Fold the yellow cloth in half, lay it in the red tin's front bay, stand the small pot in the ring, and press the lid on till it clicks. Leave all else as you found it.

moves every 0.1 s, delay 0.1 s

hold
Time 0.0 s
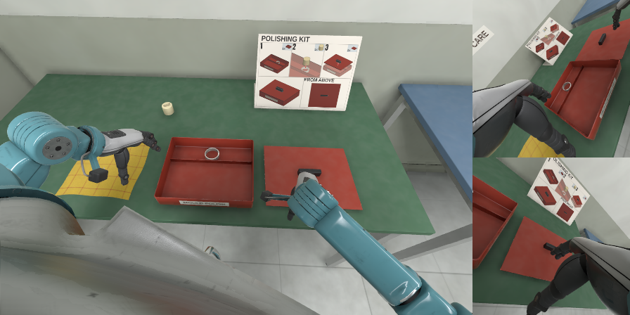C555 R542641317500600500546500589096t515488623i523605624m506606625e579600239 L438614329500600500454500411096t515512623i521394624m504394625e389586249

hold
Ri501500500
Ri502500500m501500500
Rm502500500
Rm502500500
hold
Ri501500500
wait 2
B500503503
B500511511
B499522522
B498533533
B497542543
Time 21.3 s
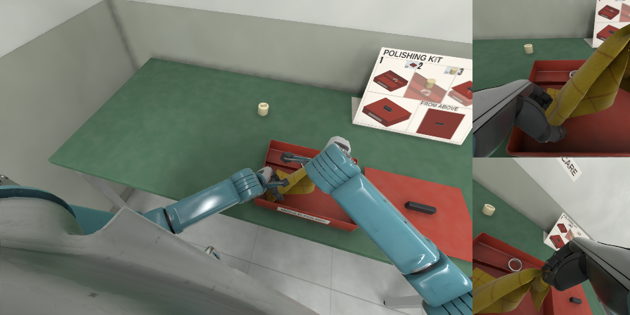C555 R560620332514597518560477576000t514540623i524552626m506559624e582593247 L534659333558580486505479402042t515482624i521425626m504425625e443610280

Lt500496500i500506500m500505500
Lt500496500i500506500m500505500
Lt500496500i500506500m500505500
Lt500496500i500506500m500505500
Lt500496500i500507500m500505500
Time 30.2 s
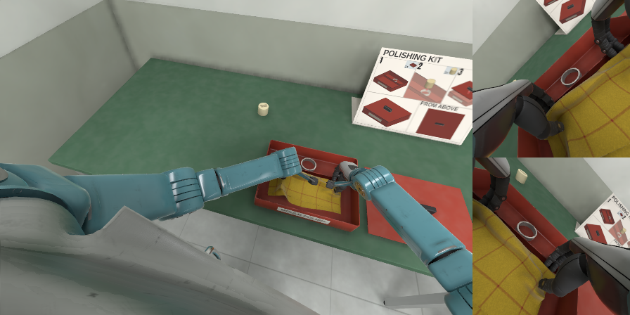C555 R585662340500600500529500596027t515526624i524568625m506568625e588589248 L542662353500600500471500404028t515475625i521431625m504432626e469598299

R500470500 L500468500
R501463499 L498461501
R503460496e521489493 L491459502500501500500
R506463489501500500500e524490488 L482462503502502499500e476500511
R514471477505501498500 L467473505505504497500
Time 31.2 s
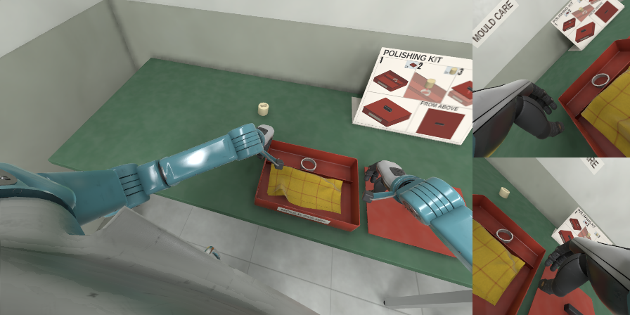C555 R596636322506599515533484593028t515525624i524568625m506568625e609586223 L518636357508599515460517410028t515475624i521432626m504431626e436600302

R526498456510502496500 L447497508510507495500e436479491
R525498458510502497500 L448497508510507496500
R521499465508502497500 L457498506508506497500
R516499474506502497500 L468499505505505497500
R509500486 L482500503
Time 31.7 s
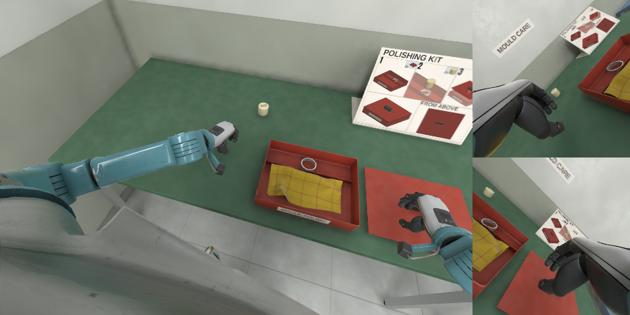C555 R609634301513594532535466587028t515525624i524568625m506568625e614581196 L492634362518594530451535420028t515475624i521432626m504431626e405590297

R503501495501501500500 L493500501501500500500
hold
hold
L500500501500500500500 B501501499
R500500500 B507503491
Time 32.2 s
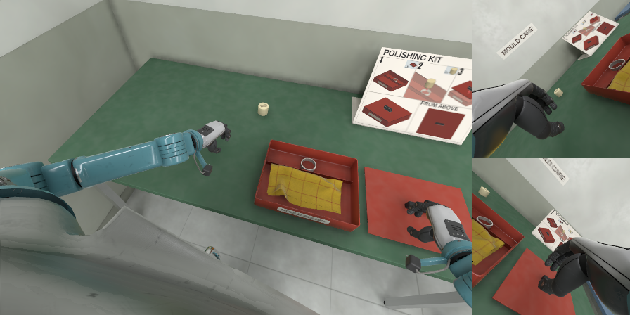C555 R612634297514593535536463586028t515525624i524568625m506568625e614580191 L487634362520593532450537422028t515475624i521432626m504431626e400587296

L500501501 B518506475
B531509458
B541512446
L501501502 B547514438
B549515435
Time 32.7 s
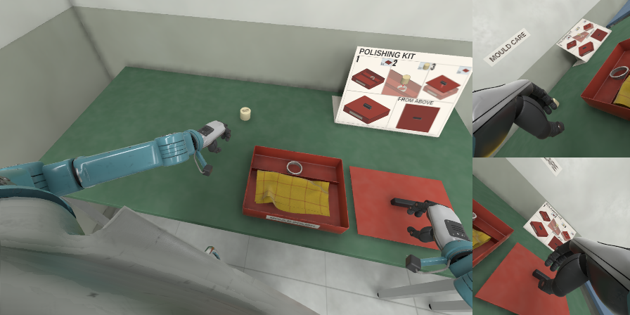C555 R612634298514593535536463586028t515525624i524568625m506568625e614580191 L487634362520593532450538422028t515475624i521432626m504431626e401587296

B547514438
B540511447
B529508460
B517505476
hold
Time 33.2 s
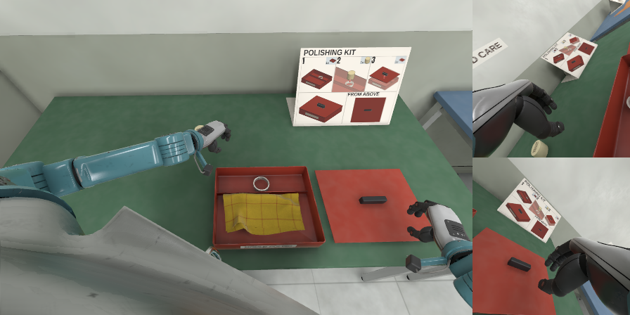C555 R611634297514593534536463586028t515525624i524568625m506568625e614579190 L487634362520593531450537421028t515475624i521432626m504431626e400587295

hold
hold
hold
hold
hold
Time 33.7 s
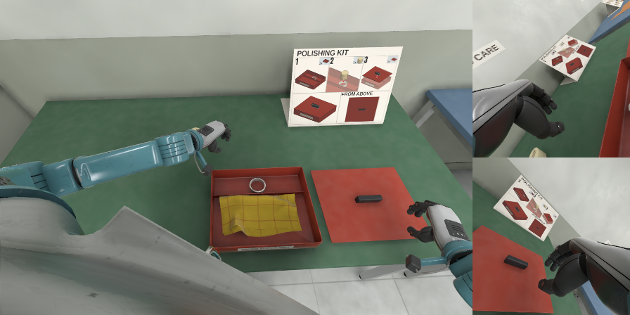C555 R612634298514593534536463586028t515525624i524568625m506568625e614580191 L487634362520593531450537422028t515475624i521432626m504431626e401587296

hold
L493501508498498501500t500501500i500499500m500499500
L486503519495495502500t500507500i500493500m500493500
L479504529492493503500t500513500i500488500m500488500
L474505535491491504500t500517500i500484500m500484500
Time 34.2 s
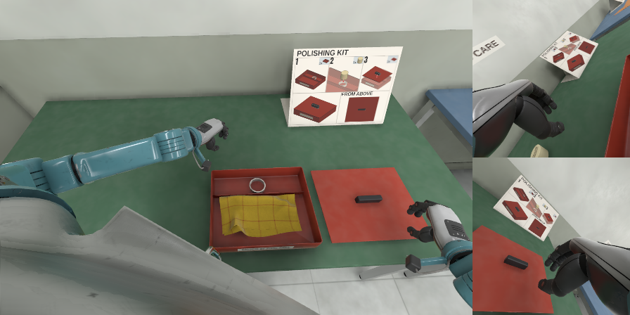C555 R612634298514593534536463586028t515525624i524568625m506568625e614580191 L484634366518594529453534419031t515476624i521430626m504430626e401586298

L471505538490490504500t500517500i500484500m500484500
L471506538490490504500
L472507537490490505500
L474508535489490505500
L477509532489490505500
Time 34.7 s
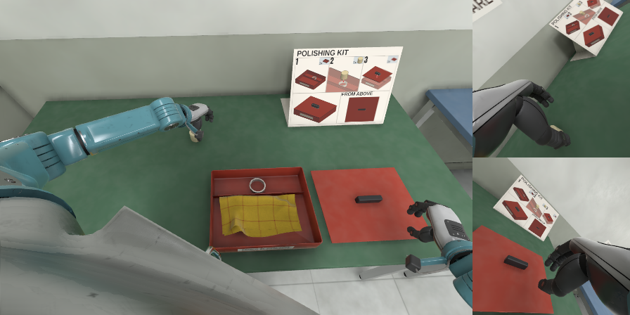C555 R612634297514593534536463586028t515525624i524568625m506568625e614580191 L471637383508598516464517408070t515496625i521410626m504410626e404580308

L480512528490490504500
L482516524494493503500
L484520520
L489521513
L494519506
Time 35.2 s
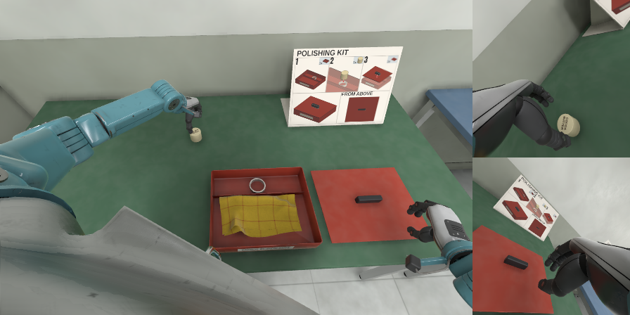C555 R612634297514593534536463586028t515525624i524568625m506568625e614580191 L459646398500600500478500402072t515497624i521410626m504410626e414580315

L498512503
L500506501
hold
L500501500
hold
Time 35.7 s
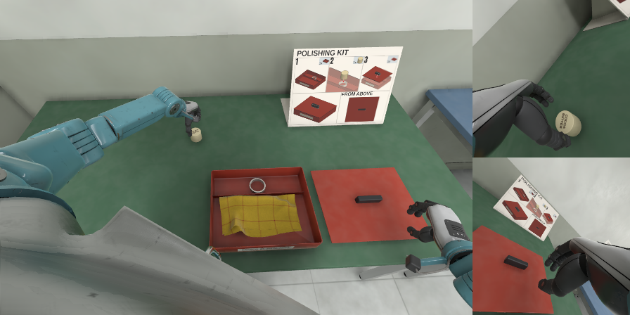C555 R612634297514593534536463586028t515525624i524568625m506568625e614580191 L457651400500600500478500402072t515497624i521410626m504410626e418582316

hold
hold
L500505499t500495500i500504500m500505500
L500511498
L501514497i500504500m500505500
L500513498t500496500i500504500m500505500
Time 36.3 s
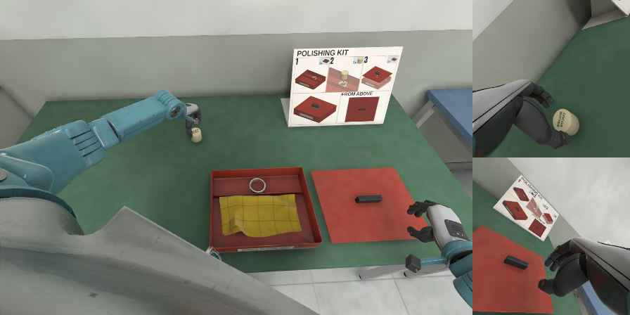C555 R612634297514593534536463586028t515525624i524568625m506568625e614580191 L457654400500600500478500402065t515493624i521413626m504414626e419582315

L500513499t500496500i500504500m500505500
L500513500t500496500i500504500m500505500
L500509500t500496500i500504500m500505500
L500505500t500496500i500505500m500506500
Lt500496500i500505500m500506500
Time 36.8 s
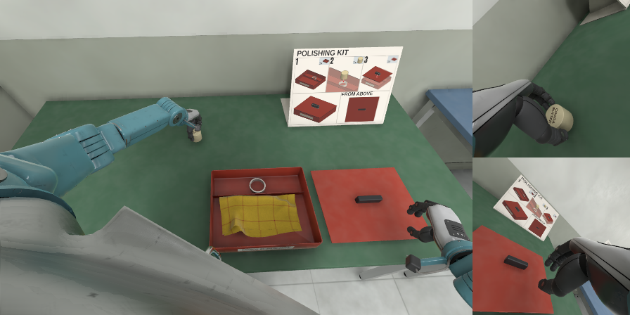C555 R612634297514593534536463586028t515525624i524568625m506568625e614580191 L457660399500600500478500402053t515488624i521419626m504421626e422585315

Lt500496500i500505500m500506500
Lt500496500i500505500m500506500
Lt500496500i500506500m500506500
Lt500501500i500506500m500506500
Lt500501500i500506500m500501500
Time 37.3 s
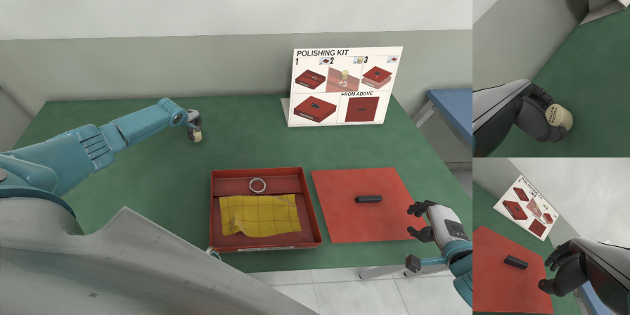C555 R612634297514593534536463586028t515525624i524568625m506568625e614580191 L457660399500600500478500402041t515484625i521426626m504429626e422585315

Lt500487498i500507498m500504498
Lt502473494i499512496m500507497
L500497500t502468492i499515495m500509496
L500491500t502476495i499513497m500507498
L500477500t502476495i500515497m501509497
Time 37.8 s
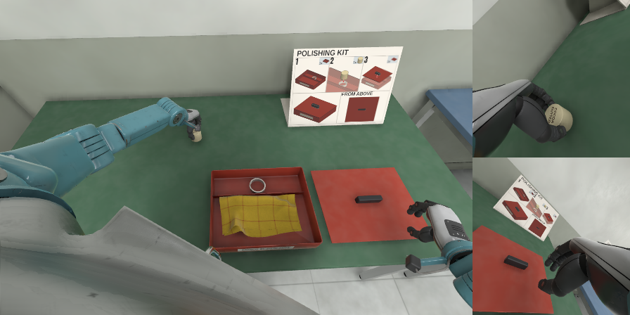C555 R612634297514593534536463586028t515525624i524568625m506568625e614580191 L457659399500600500478500402038t515482624i521428625m503430625e422585315

L501464499e480485502
L503457497t502474494i499516496m501510497
L508460492499501500500t502471493i499518495m501511497
L515471486499506500500t502468491i498520494m500512496
L521482480500513500500t503467491i499521494
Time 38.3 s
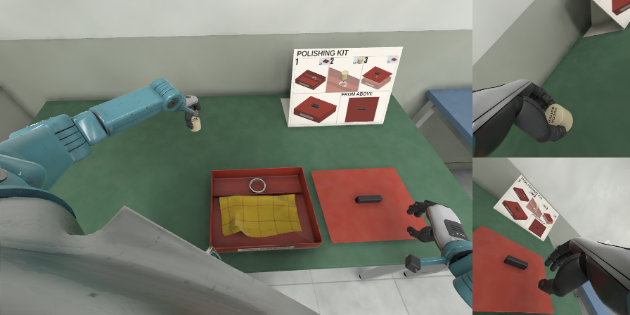C555 R612634298514593534536463586028t515525624i524568625m506568625e614580191 L460641397500600500477500403038t515482624i522428625m504430626e413578315

L526493474500516500500
L530499471499517500500m501512496
L533502469499518499500
L534502468500518499500
L533502467500517500500
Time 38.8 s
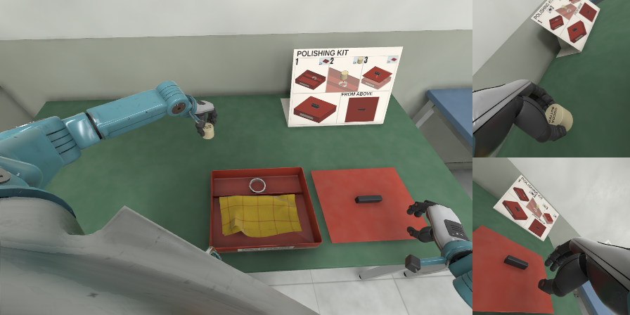C555 R612634297514593534536463586028t515525624i524568625m506568625e614580191 L475639382500600500449500414037t515482624i522429625m504431625e409578314

L533502468499517500500
L533502468499517500500
L534502468500517499500
L534502468500518499500
L533502468499518500500
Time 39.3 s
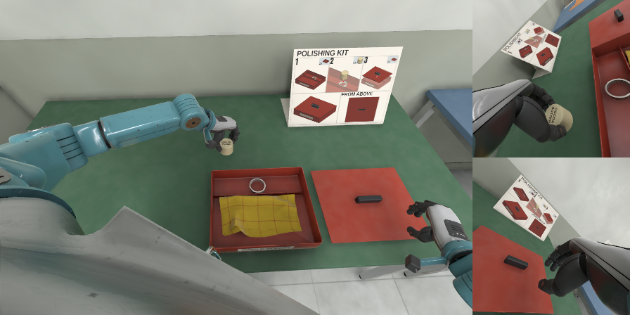C555 R612634298514593534536463586028t515525624i524568625m506568625e614580191 L492640365500600500425500434037t515482624i522429625m504431625e412580313

L533502468500517500500
L533502468500517500500e515505505
L533502468499517500500e517504506
L532502469499517500500
L527502474500514500500
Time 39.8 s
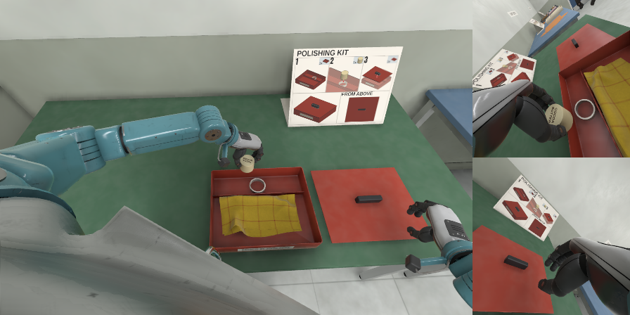C555 R612634297514593534536463586028t515525624i524568625m506568625e614580191 L510641348500600500408500461037t515482624i522429625m504431625e419583315

L520501480500511500500
L512500488500507499500
L506500494
hold
L501500499
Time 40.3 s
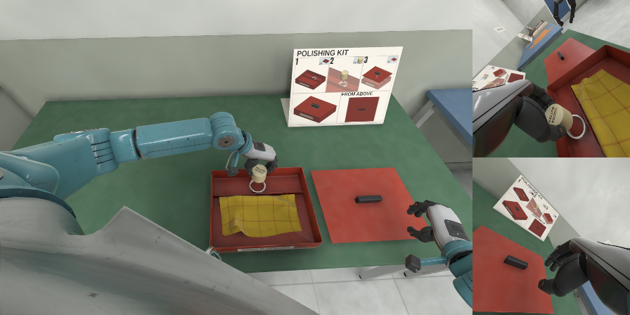C555 R612634297514593534536463586028t515525624i524568625m506568625e614580191 L518642341500600500403500474037t515482624i522429625m504431625e425585316

hold
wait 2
L500506501
L500513501
L500520501
L500524501
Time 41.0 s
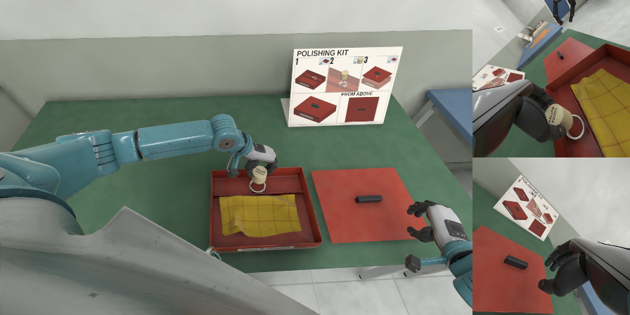C555 R612634297514593534536463586028t515525624i524568625m506568625e614580191 L518644341500600500403500474037t515482624i522429625m504431625e426586315

L500524501
L500521500
L500516500
L500512500
L500509500
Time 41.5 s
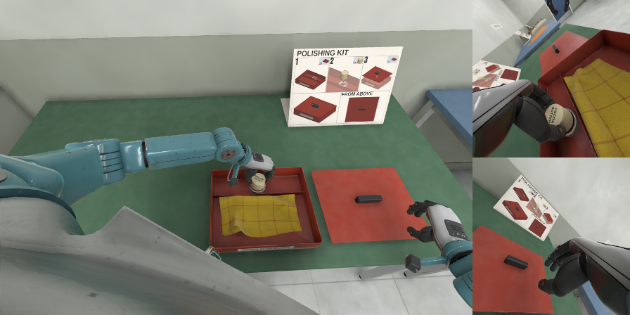C555 R612634297514593534536463586028t515525624i524568625m506568625e614580191 L518656341500600500403500474037t515482624i522429625m504431625e429590313

L500508500
L500507500
L500506500
hold
L499502500
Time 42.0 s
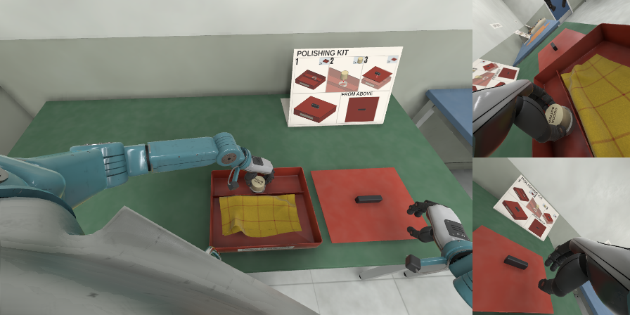C555 R612634297514593534536463586028t515525624i524568625m506568625e614580191 L518660341500600500403500474037t515482624i522429625m504431625e430591312

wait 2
Rt500495500i500505500m500505500 Lt501482496i499511497m501506498
Rt500492500i500508500m500508500 L500501500t500501500i500501500m500501500
Li500499500m500499500
Lt500501500i500498500m500498500
Lt500501500i500498500m500498500
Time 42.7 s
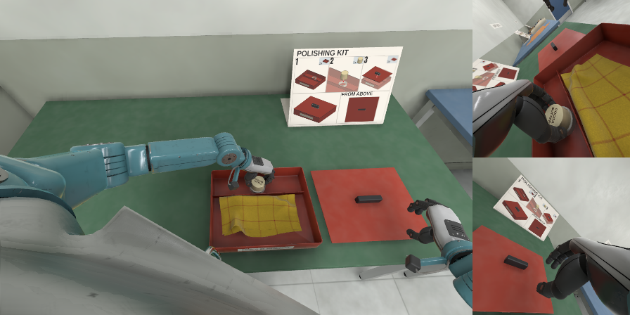C555 R612634297514593534536463586042t515518624i524575625m506575625e614580191 L518660341500600500403500474041t515485624i522427626m504429626e430591312

R500500501 L499499500t500502500i500497500m500497500
R500501505498498500500 L499491500t500507500i500492500m500489500
R499502510496496501500 L500480500t500505500i499492500
R499504515494494501500 L500469501500501500500t500502500
R499505519493492501500 L499463501
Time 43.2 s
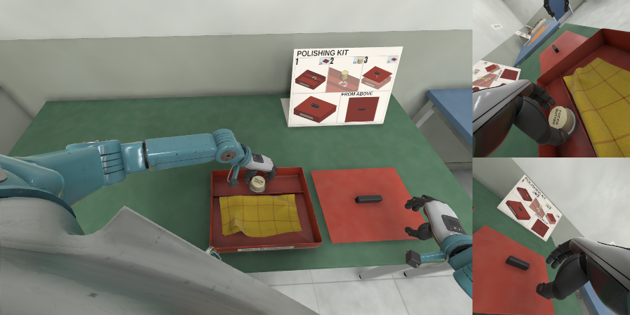C555 R611635300512594531533466588044t515517624i524576625m506576625e615579194 L518654341500600500403500474056t515490624i522419626m504419626e429590313

R499504520493491501500 L494462504500499500500
R498504520493491502500 L490467507501496499500
R498505519493491502500 L486477509502492497500
R499505518492491501500 L485487509503488495500
R499505517492491501500 L483492510504486494500
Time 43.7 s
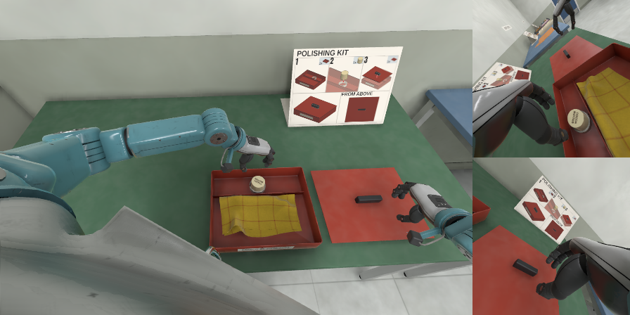C555 R610638310506598520518479596044t515517624i524576625m506576625e617577207 L513638344503600503406504467057t515489624i521418625m504417626e421584315

R499505516493492501500 L481494512505485493500
R499505516493492502500 L480496513505485493500
R499506515492491502500 L479498513505486494500
R499506514492491501500 L479499513505486494500
R499507513493492501500 L478499514504486494500
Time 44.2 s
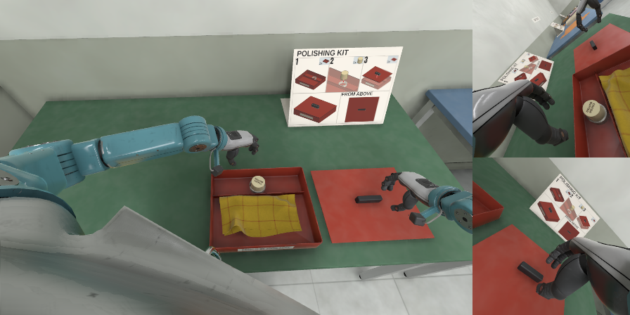C555 R610641318501600507503493600044t515517624i524576625m506576625e618573221 L503636351513598514419518444057t515489624i521418625m504417626e410585308

R498509514495494501500 L478498513504485494500
R498513516497496501500 L479498513505485494500e488505483
R498518516 L480498513505485494500e491506482
R499521513 L480498513505486494500e493508481
R499519508 L483499511504488495500e496509482
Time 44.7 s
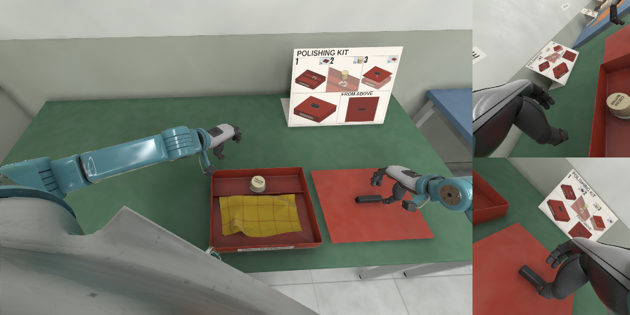C555 R609648326499600500495500600044t515517624i524576625m506576625e613573234 L492634359519595525440532427057t515489624i521418625m504417626e403588298

R500516503 L487499508503491497500e498508486
R500510501 L492499505502495498500
R500505500 L496500503501497499500
hold
hold
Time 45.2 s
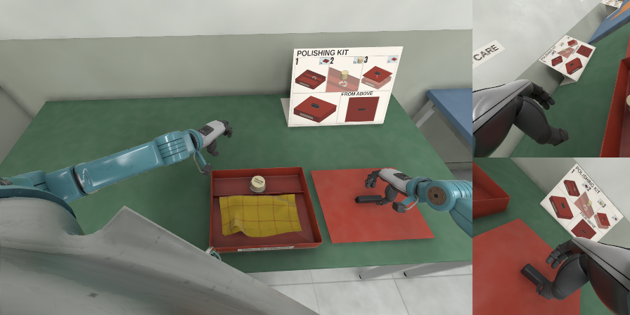C555 R609653327500600500495500600044t515517624i524576625m506576625e610576237 L487634362520593531450537422057t515489624i521418625m504417626e402591292

hold
R499506499t500507500i500495500m500494500
R498511498t500513500i500489500m500489500
R498513498t500513500i500488500m500488500
R499513498t500512500i500488500m500488500
R499513499t500503499i500498499m500498499
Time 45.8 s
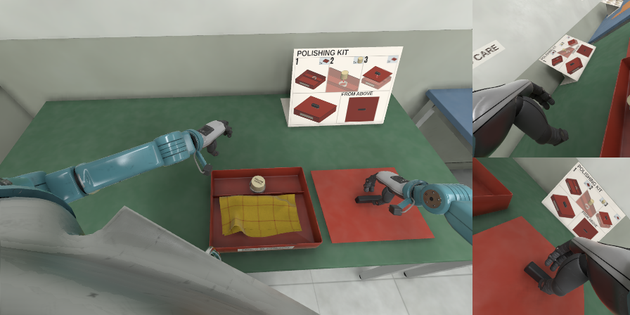C555 R608657326500600500495500600024t515528625i524567625m506567626e608578238 L487634362520593531450537422057t515489624i521418625m504417626e402591292

R499512500t501513496i499494498m500494497
R500510499t503523491i498490496m500490495
R500506500t503529487i498486495m499486494
R500505500t503527488
Rt503527488
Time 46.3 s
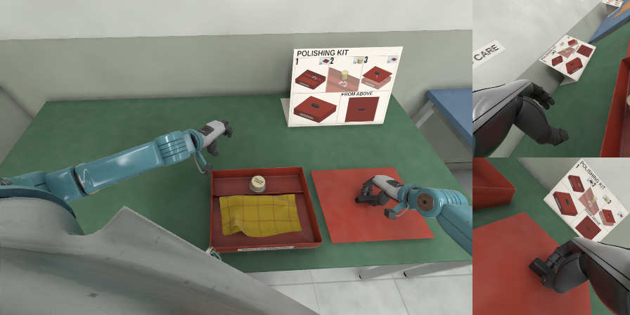C555 R608661327500600500495500600012t515534623i524561624m507561624e606580239 L487634362520593532450537422057t515489624i521418625m504417626e402591292

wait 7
R500504499
R500500499
R500494500
R500480500e512488495
R499465500
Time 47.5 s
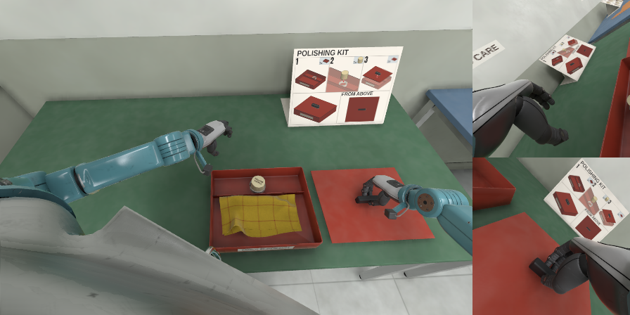C555 R608661326500600500495500600012t515534623i524561624m506561624e606580238 L487634362520593531450537422057t515489624i521418625m504417626e402591292

R496460500
R490462500
R477468499
R463477497
R452487497
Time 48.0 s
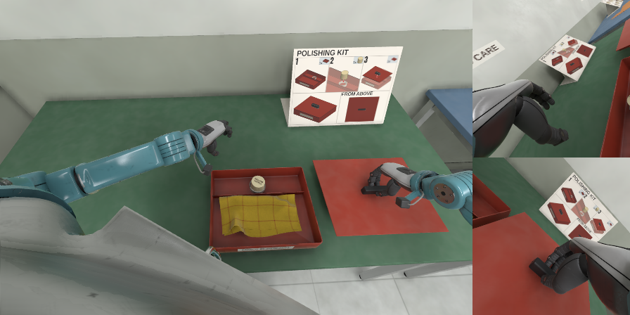C555 R603643326500600500495500600012t515534623i524562624m506561624e614573233 L487634362520593531450537422057t515489624i521418625m504417626e402591292

R448495497
R447499497
R447500497
R447500496e485512512
R447499496e483512514
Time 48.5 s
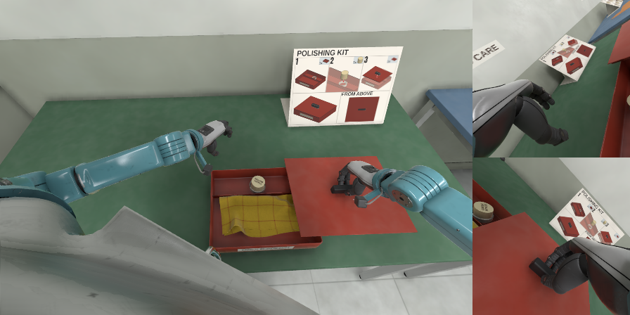C555 R576640324500600500495500600012t515534623i524562624m506562624e609578235 L487634362520593531450537422057t515489624i521418625m504417626e402591292

R447499496e480513514
R447499496e476514515
R447499496e474514516
R447500496e472514517
R447500497e470513517
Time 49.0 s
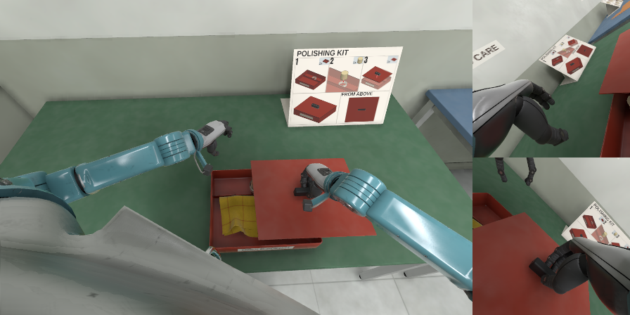C555 R548640322500600500495500600012t515534623i524562624m506562624e598585243 L487634362520593531450537422057t515489624i521418625m504417626e402591292

R447500496e467511516
R450502496e466510514
R455504497e468509512
R469508497
R484508499t502526488i498487495
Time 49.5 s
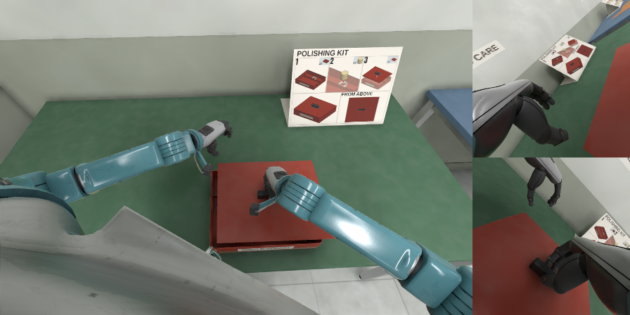C555 R524641321500600500495500600012t515534623i524562624m506562624e581591251 L487634362520593531450537422057t515489624i521418625m504417626e402591292

R495506499
R499504499
hold
hold
R500499501
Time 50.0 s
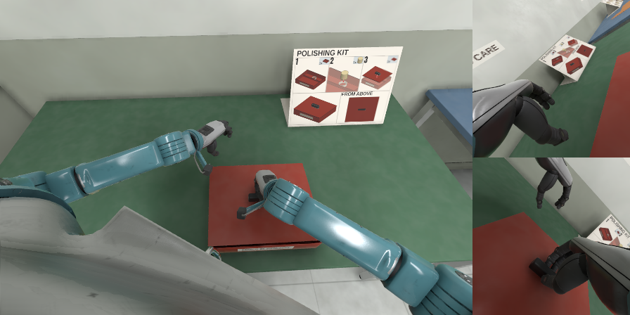C555 R518644320500600500495500600012t515535623i524561624m506562624e578593251 L487634362520593531450537422057t515489624i521418625m504417626e402591292

hold
hold
hold
R500501498501500499500
R501503497502501498500
R501505497
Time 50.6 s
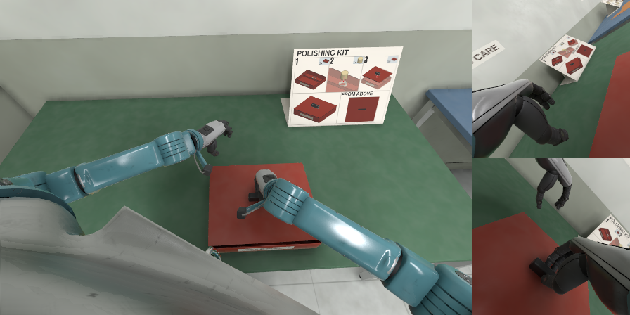C555 R518644320500600501495499600012t515535623i524561624m506562624e578593251 L487634362520593531450537422057t515489624i521418625m504417626e402591292

R500506498
R500507499
R500506500
R500504500
R500503500
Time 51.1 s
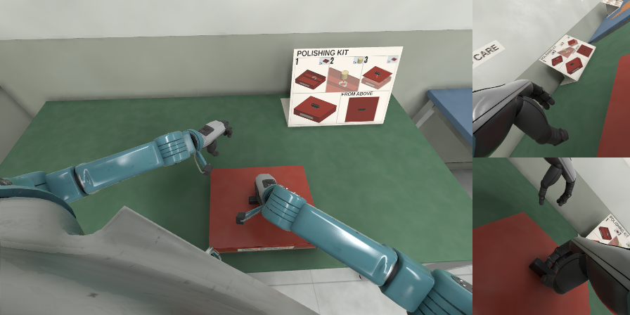C555 R518648319501600502496498600012t515535623i524561624m506562624e577594249 L487634362520593531450537422057t515489624i521418625m504417626e402591292

R500502500
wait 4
R500501500
R500503500
R500505499
R500507499
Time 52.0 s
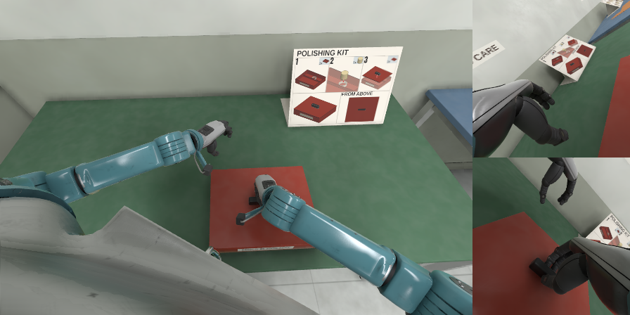C555 R518649319501600502496498600012t515535623i524561624m506562624e577595249 L487634362520593531450537422057t515489624i521418625m504417626e402591292

R500510499
R500512499
R500513499
R500515499t504527488i498488496
hold
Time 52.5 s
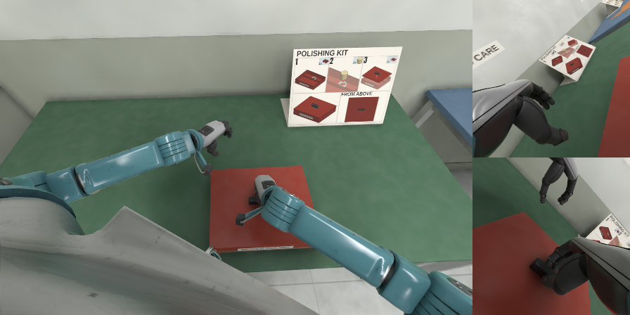C555 R518650320501600503496497600012t514534623i524560624m505561624e576595249 L487634362520593532450537422057t515489624i521418625m504417626e402591292

hold
R501512498
R501509498
R500507498
R500506498
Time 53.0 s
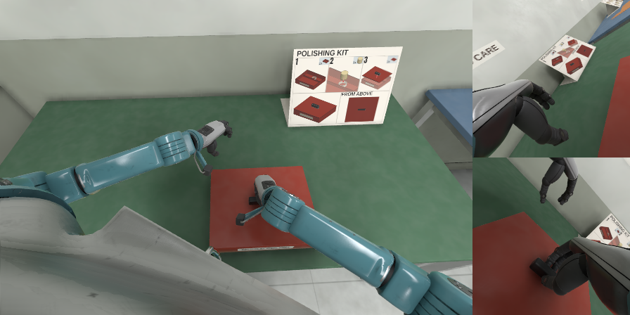C555 R518650320501600503496497600012t514534623i524560624m505561623e576595249 L487634362520593531450537422057t515489624i521418625m504417626e402591292

R500505498
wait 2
R500505499t502514495i499494498m500494497
R500504499t499500500i500499500m500499500
R500503498t500499500i500501500m500501500
Rt500499500i500502500m500502500
Rt500499500i500502500m500502500
Rt500498500i500502500m500502500
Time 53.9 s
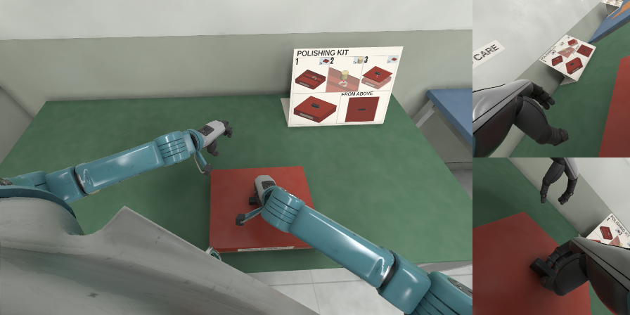C555 R518650319501600502496498600016t514532623i524563624m506563624e576595249 L487634362520593531450537422057t515489624i521418625m504417626e402591292

Rt501490501i500510501m500509501
R500499500t501484501i500518500m500518501
R501490500i500515500m501515501
R501479500t500491500i500507500m501508500e507493506
R506468498t500496500m501501500e513490506
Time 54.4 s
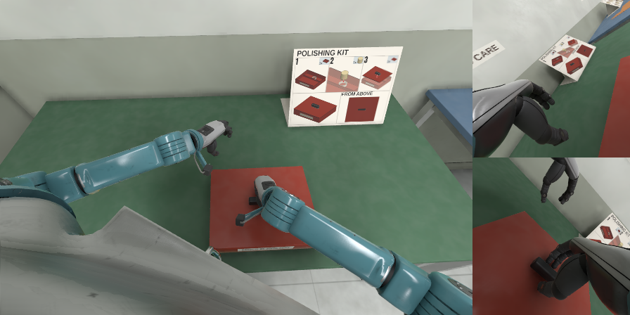C555 R518649319501600502496498600045t515519624i524579625m506579625e577595249 L487634362520593531450537422057t515489624i521418625m504417626e402591292

R514462494m500499500e520489502
R526465487e529489493
R536471481e537489485
R543476478e540487479
R543479478e539486475
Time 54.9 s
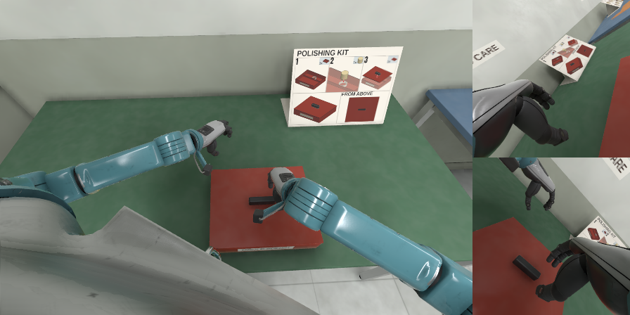C555 R528631314501600502496498600050t515515624i524579625m506579625e589589247 L487634362520593531450537422057t515489624i521418625m504417626e402591292

R536483481e532487477
R527488486e524489482
R515494493
R506498498
hold
